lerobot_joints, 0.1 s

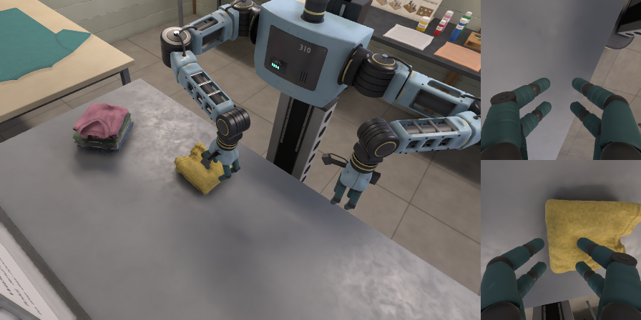R joints 86 11 -100 90 -96 90 -10, 424 -13 73, 0 -19 -98, 0 -98 19, 41, tips 18 -29 131, 19 28 131, -19 29 131, -19 -29 131. L joints 91 97 -90 137 -90 90 -125, 318 340 150, 0 0 -100, -97 -26 0, 27, tips 19 22 131, 19 -21 131, -19 -21 131, -19 21 131. Torso joints 680. Base. Camera 886 377 787, -56 -38 -74, -63 77 9
{"right_j1.pos": 86.3, "right_j2.pos": 11.0, "right_j3.pos": -99.8, "right_j4.pos": 90.3, "right_j5.pos": -95.5, "right_j6.pos": 90.3, "right_j7.pos": -9.6, "right_grip.pos": 37, "right_thumb_x.pos": 18.4, "right_thumb_y.pos": -28.5, "right_thumb_z.pos": 131.3, "right_index_x.pos": 18.6, "right_index_y.pos": 28.4, "right_index_z.pos": 131.3, "right_middle_x.pos": -18.6, "right_middle_y.pos": 28.5, "right_middle_z.pos": 131.1, "right_ring_x.pos": -18.6, "right_ring_y.pos": -28.6, "right_ring_z.pos": 131.0, "left_j1.pos": 90.6, "left_j2.pos": 97.3, "left_j3.pos": -90.2, "left_j4.pos": 137.0, "left_j5.pos": -90.1, "left_j6.pos": 90.1, "left_j7.pos": -125.4, "left_grip.pos": 24, "left_thumb_x.pos": 18.9, "left_thumb_y.pos": 21.6, "left_thumb_z.pos": 131.4, "left_index_x.pos": 18.6, "left_index_y.pos": -21.3, "left_index_z.pos": 130.8, "left_middle_x.pos": -18.6, "left_middle_y.pos": -21.0, "left_middle_z.pos": 130.7, "left_ring_x.pos": -18.6, "left_ring_y.pos": 21.2, "left_ring_z.pos": 131.1, "t1.pos": 679.9, "forward.pos": 0.0, "left.pos": 0.0, "turn_left.pos": 0.0}

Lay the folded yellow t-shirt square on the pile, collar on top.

{"right_j1.pos": 86.0, "right_j2.pos": 11.0, "right_j3.pos": -100.1, "right_j4.pos": 90.1, "right_j5.pos": -95.8, "right_j6.pos": 89.9, "right_j7.pos": -9.7, "right_grip.pos": 37, "right_thumb_x.pos": 18.4, "right_thumb_y.pos": -28.8, "right_thumb_z.pos": 131.3, "right_index_x.pos": 18.6, "right_index_y.pos": 28.8, "right_index_z.pos": 131.3, "right_middle_x.pos": -18.6, "right_middle_y.pos": 29.0, "right_middle_z.pos": 131.3, "right_ring_x.pos": -18.6, "right_ring_y.pos": -28.9, "right_ring_z.pos": 131.1, "left_j1.pos": 90.6, "left_j2.pos": 97.3, "left_j3.pos": -90.2, "left_j4.pos": 137.0, "left_j5.pos": -90.1, "left_j6.pos": 90.1, "left_j7.pos": -125.4, "left_grip.pos": 24, "left_thumb_x.pos": 18.9, "left_thumb_y.pos": 22.2, "left_thumb_z.pos": 131.4, "left_index_x.pos": 18.6, "left_index_y.pos": -21.8, "left_index_z.pos": 130.9, "left_middle_x.pos": -18.6, "left_middle_y.pos": -21.5, "left_middle_z.pos": 130.6, "left_ring_x.pos": -18.6, "left_ring_y.pos": 21.8, "left_ring_z.pos": 130.6, "t1.pos": 679.9, "forward.pos": 0.0, "left.pos": 0.0, "turn_left.pos": 0.0}
